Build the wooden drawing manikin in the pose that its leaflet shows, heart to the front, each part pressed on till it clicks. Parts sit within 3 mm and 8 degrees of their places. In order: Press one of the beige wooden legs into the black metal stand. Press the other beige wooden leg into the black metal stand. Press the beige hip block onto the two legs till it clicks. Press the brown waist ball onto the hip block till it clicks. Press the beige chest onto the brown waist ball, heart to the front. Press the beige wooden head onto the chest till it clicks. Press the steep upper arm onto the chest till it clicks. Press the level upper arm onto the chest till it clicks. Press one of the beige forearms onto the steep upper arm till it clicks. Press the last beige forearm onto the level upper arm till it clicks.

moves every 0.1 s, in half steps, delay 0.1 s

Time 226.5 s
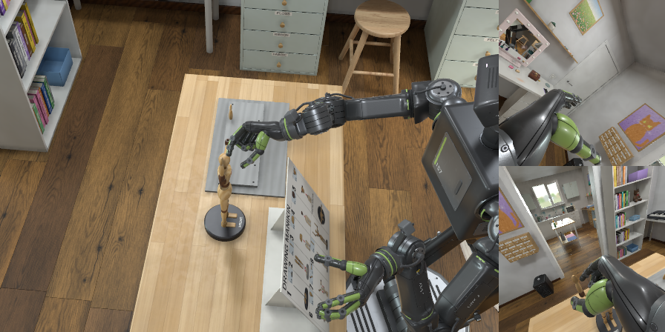C552 R497796486445563445427496569021t515522624i515572626m506543575r490540566l479540559e564818548 L542777390400497502502509600096t515512623i521394624m504394625r487393622l472396602e618849394

R484504524
R499500509
hold
hold
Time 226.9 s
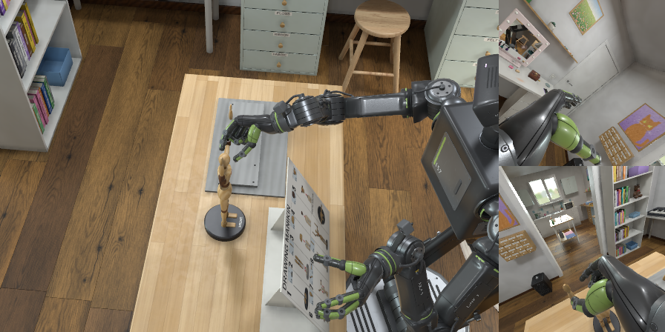C552 R493798491446563444427499569020t515522624i515572626m506543575r490540566l479540559e564819551 L541777390400497502502509600096t515512623i521394624m504394625r487393622l472396602e618849394

hold
hold
R490510487500508500500t500505500i500493500
R479522473502514499500
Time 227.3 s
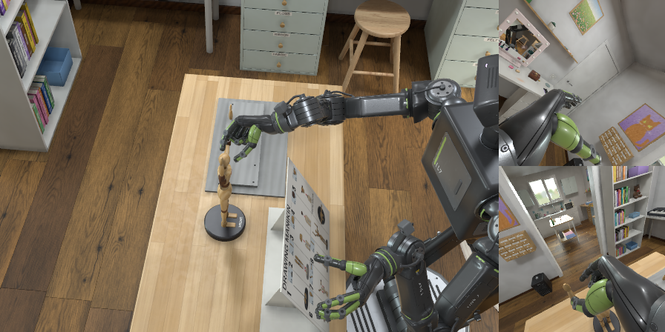C552 R493798491446563445428499569020t515523624i515571626m506543575r490540566l479540559e564819551 L542777390400497502502509600096t515512623i521394624m504394625r487393622l472396602e618849394

R477526472t500505500
R481522479500504500500t500505499i501494498m500500499
R491512490t501513497i502487496m500500497r500501498l500500498
Rt499501500i499501500m500501500r500501500l500500501
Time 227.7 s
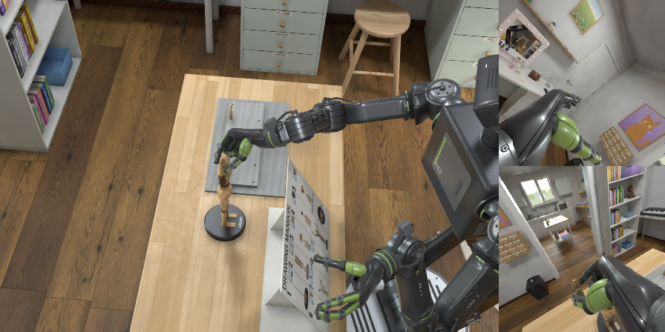C552 R488804485443564448432499574008t516530624i516562625m506543574r490540566l479540559e564819545 L541777390400497502502509600096t515512623i521394624m504394625r487393622l472396602e618849394

Rt499497501m500500501r500500501
hold
hold
Rt500505500i501496500
R501500502t500506500
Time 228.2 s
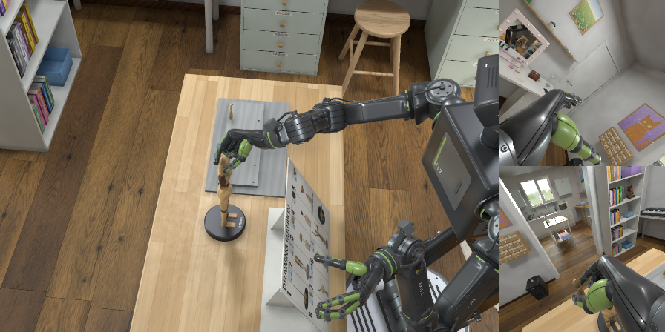C552 R488804485443564448432499574010t515529624i515564625m506544574r490540566l479539560e564819544 L542777390400497502502509600096t515512623i521394624m504394625r487393622l472396602e618849394

Ri500495500
Rt500505500i500496500
Rt500504500i500495500
Rt500501500i500498500
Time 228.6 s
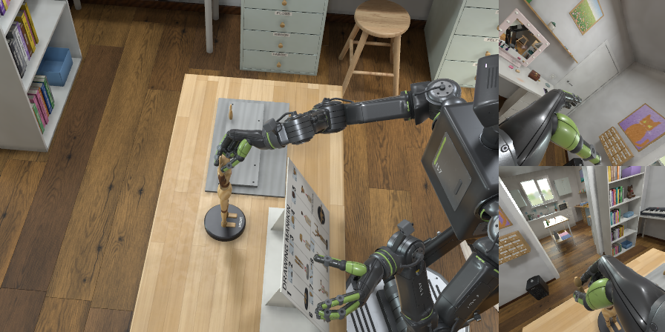C552 R488804485443564448432499574001t515535625i516559626m506543574r490540566l479539560e564820544 L542777390400497502502509600096t515512623i521394624m504394625r487393622l472396602e618849394

Rt500505498i501495498m500500499r500500499l500500499
Rt501510496i502491496m500500497r500500497l500500497
Rt501513495i502488495
Rm500500497r500500497l501500497
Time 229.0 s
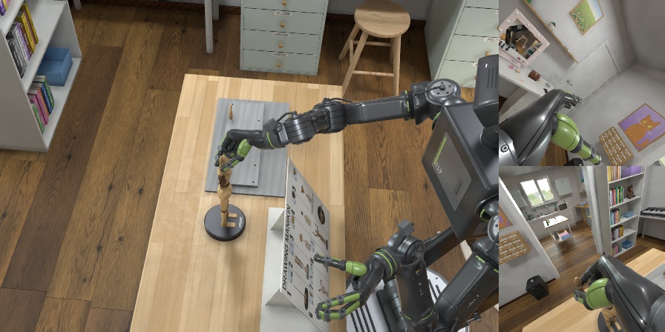C552 R488804485443564448432499574000t515536624i516557625m506544573r490540565l479540559e564820544 L542777390400497502502509600096t515512623i521394624m504394625r487393622l472396602e618849394

Rt501512496m500500497r500500497l501501498
Rm500500497r500500497l501501498
Rm500500497r500500497l500500498
hold
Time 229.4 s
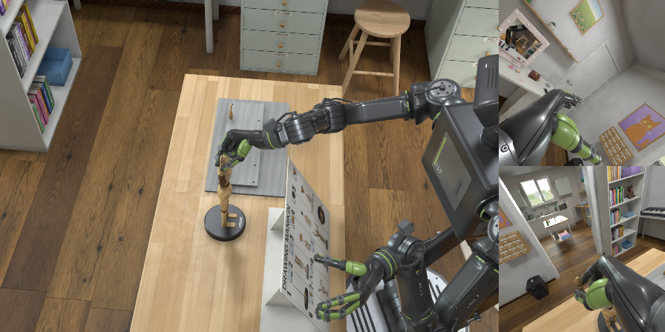C552 R488804485443564448432499574000t515537624i516557625m506544569r490540561l479540555e564820544 L542777390400497502502509600096t515512623i521394624m504394625r487393622l472396602e618849394

Rm500500497r500501497l500500498
Rt501509497i501492497m500500498r500500498
Rt500503499i500497499m500500501r500500501l501500500
Rt500499500i500501500l500500501
Rt500497500i500503500
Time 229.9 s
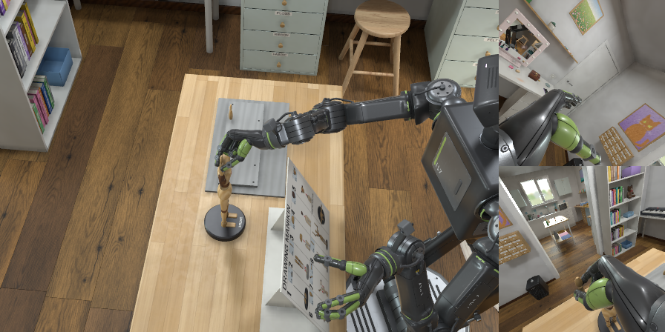C552 R488804485443564448432499574000t515536624i516557625m506544567r491540559l479540553e564820544 L542777390400497502502509600096t515512623i521394624m504394625r487393622l472396602e618849394

Rt500495500i499505500l500500501
Rt500486500i499513500m500500502r500500502l500500502
Rt500488500i499511500r500499503l500500503
Rt500493500m500500502r500500502
